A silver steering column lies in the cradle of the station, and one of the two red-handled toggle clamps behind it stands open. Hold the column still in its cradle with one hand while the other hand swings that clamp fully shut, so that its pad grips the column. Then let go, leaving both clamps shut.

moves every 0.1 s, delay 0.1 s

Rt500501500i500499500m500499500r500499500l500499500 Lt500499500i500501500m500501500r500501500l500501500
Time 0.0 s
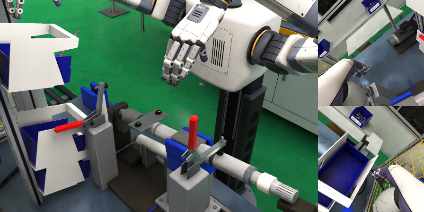C537 R421582468500600500427500432096t515488623i521606624m504606625r487607622l472604602e440586549 L516594411500600500573500568096t515512623i521394624m504394625r487393622l472396602e605582401

R503500500t500512501i500488501m500488500r500488500l500491505 L499501500501499500500t500489501i500512501m500512500r500512500l500509505
R509501501499499500500t500511501i500487501l500492504 L496503501503497501500i500513501l500508504
R521502502497499500500t500508501i500492501m500488500r500489500 L491507502507493502500t500485501i500513501m500512500r500512500
R533504503495498501500t500506500i500495500m500495500l501496502 L486511504512489503500t500487500i500512500m500512500r500512500l501510504
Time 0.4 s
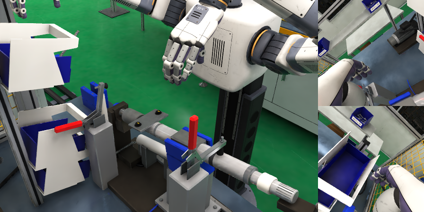C537 R423582468500600499428499431081t515498624i521594625m504596625r487596622l472596607e440586549 L515595411499600502571499570082t515502624i521406625m504404625r488404622l472404607e604582401

R546506503494498501500t500505501i500498500m500499500r500496500l500498501 L479517505515486503500t500487500i500512500m500512500r500512500l500513502
R556508502494497501500t501518500i500491500m500498500r500498500 L473522506515485503500t500488500i500510500m500512500r500512500l500513501
R561511500494497500500t500506500i500498500m500498500 L468526506515485504500t500489500i500510500m500512500r500512500l500510500
R563514499494497500500t501515499i500493500m500494499 L465528505515485504500t500495500i500503500m500501500r500506500l500503499
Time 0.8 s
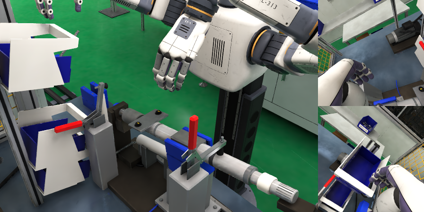C537 R441585468498600491430492429066t515509625i521588626m504592625r488592622l472593608e439588553 L507601414493598520558487580053t515487624i521420626m504419625r488418622l473419609e599583400

R561516497495497500500t499491500i500504500m500499500 L464529504516485504500t501481497i500510498m500504499r500505500l500503500
R561518495495497500500 L463530503515485504500t500498500i500503500m500503500e477507497
R559522492494497500500t499489500 L463531501515485504500t501490498i500508499m500506499r500502500
R557526489494497500500m500501500 L464530500515486504500t501480494i500512497m500510498
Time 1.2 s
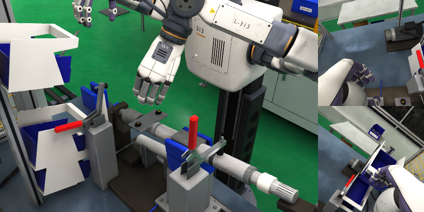C537 R465591467498599484432487428070t515505625i521590626m504590625r488592622l472593608e439588552 L492612416483591537542473586034t516475624i521428625m504424625r488425622l473423609e590586398

R554530487494497500500 L464531499516486504500t499505501i500498500m500501500
R551533484495497500500 L464530498515485504500
R547537481494497501500 L464531498515485504500
R544541479494497501500 L463531498515485504500t500507501
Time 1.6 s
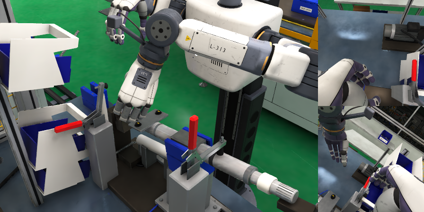C537 R485603461498597476435480427073t515503625i521591626m504591625r488592622l472593608e440587543 L478624416470581550527457586035t515477624i521428625m504427625r488425622l473423609e581591397

R539544477494497500500 L463531498515485504500e477518499
R535547475494497500500 L463530499515485504500e478518500
R529549473494497500500 L464530500515485504500e478517501
R523551473494497501500 L465529501516485504500
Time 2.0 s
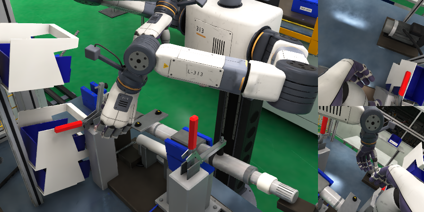C537 R500620452498595468438473426073t515503625i521591626m504591625r488592622l472593608e443589528 L463635416456568558514441579039t515480625i521426625m504426625r488425622l473423609e571598396

R518551473494497501500 L468527503516485504500
R513549474494498501500 L471524505515485504500
R509545477494498500500 L476521507514485504500
R505538480494498500500 L480517509514486504500
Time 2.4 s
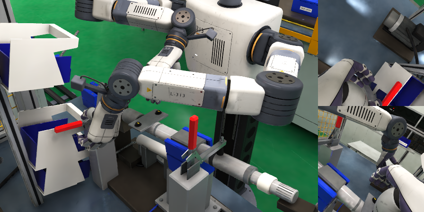C537 R506639441498592461441467426073t515503625i521591626m504591625r488591622l472593608e446598515 L451644418441553561502426567039t515480625i521426625m504426625r488425622l473423609e563606397

R502531485494498501500 L484513509513487503500
R501526487495498501500 L487510510511490503500
R501519491 L491507508507493502500
R500512494498499500500 L495504505505495501500
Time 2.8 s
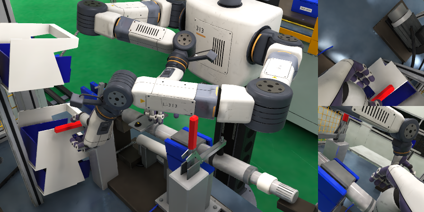C537 R507650435498589455443462427073t515503625i521591626m504591625r488591622l472593608e447607510 L444649421430541558496416554039t515480625i521426625m504426625r488425622l473423609e559611398

R500506497 L498502503
hold
hold
hold
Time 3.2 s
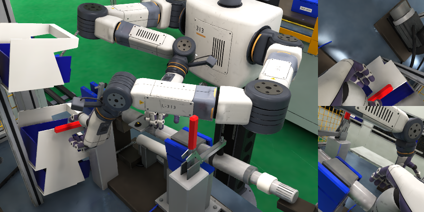C537 R507653434498588453444461427073t515503625i521591626m504591625r488591622l472593608e447609509 L443649422428539557495414551039t515480625i521426625m504426625r488425622l473423609e559612398

R500505497t500505500i500494500m500493500r500493500l500494501 L498500501
R499510494t500510500i500490500m500488500r500488500l500488501 L496500504
R499515491t500510500i500490500m500488500r500488500l500487501 L492501508
R499515490t500510500i500489500m500488500r500488500l500488500 L488503511e489498506
R500512492t500509500i500489500m500488500r500488500l500488500 L485503513e486497508
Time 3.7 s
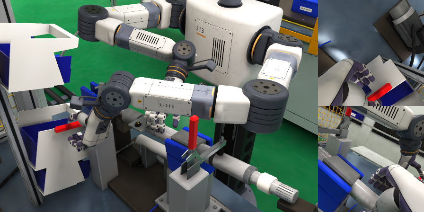C537 R507656432498589454444461427055t515511625i521582626m504580625r488581622l472581609e447611508 L442650423428539557495414551039t515480625i521426625m504426625r488425622l473423609e557612398

R500508495t500509500i500488500m500488500r500488500l500489500 L485503513
R501504498t500510500i500500499m500501500r500488500l500490500 L488502512
R502502500500499500500t500511499i500502499r500494500l500495500 L491501510
R502502501t501504499i500493499m500496499r500498499l500499500 L494500507500499501500
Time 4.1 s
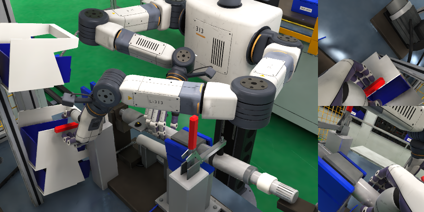C537 R506659429498588453443460428038t515520625i521575626m504571626r487568622l472568609e448613507 L436651428428539557495414551039t515480625i521426625m504426625r488425622l473423609e552611402

Rt501511497i500485498m500492498r501495498l499502500 L496500504
Rt502519495i500480497m500490498r501493498 L498501501
Rt502522494r501495499l499501500
Rt502523494r500496499l500498500
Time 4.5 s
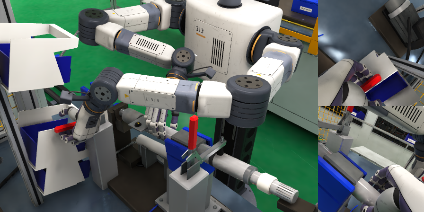C537 R506659429498588453444460427037t515521624i521574626m504571625r488567622l472568609e448613507 L434651430427538557495414551039t515480625i521426625m504426625r488425622l473423609e550612403

hold
Ri499483496
Rt501522494l499500500 L501497500
L501492500500501502500
L503486501499502505500
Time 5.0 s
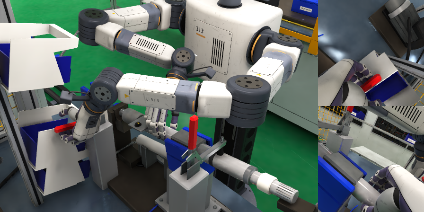C537 R506659429498588453444460427036t515521624i521574626m504571626r487567622l473566609e448613507 L435651430427538557495414551039t515480625i521426625m504426625r488425622l473423609e550612403

L505482503498502510500
L507478507496503514500
L509473510495504518500
L510470514495505518500i500503500e521493491
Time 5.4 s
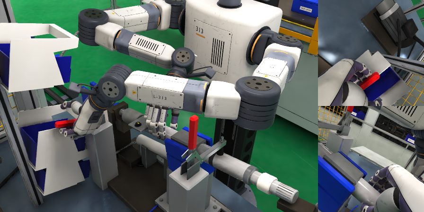C537 R506659429498588453444460427036t515521624i521574626m504571626r487567622l472567609e448613507 L436644431424530558508416554041t515481625i521424625m504425625r488424622l472422609e554611400

L511471516496505517500i500503500r500502500e518492493
L511473517496505513500i500501500l501505500
L512476516497503509500
L511477515498502505500i500499500l501507500
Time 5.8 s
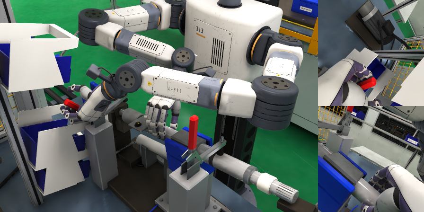C537 R506659429498588453444460427036t515521624i521574626m504571626r487567622l472567609e448613507 L440633437423518562528424558039t515481625i521427625m504426625r488426622l472419609e562608397

L511480514l500507500
L511484512500500500500
L511487512l500506500
L512490512r500499500l499507501
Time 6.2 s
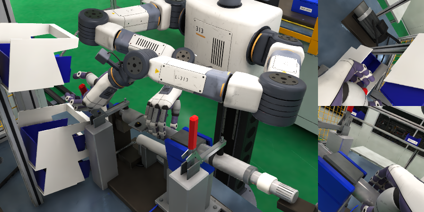C537 R506659429498588453444460427036t515521624i521574626m504571625r487567622l472567609e448613507 L443627441423516562532426559040t515481625i521426625m504426625r488426622l474420608e565606397

L513491513l498510501
L514492513
L512494513l497514501
L510496510r500501500l497515501
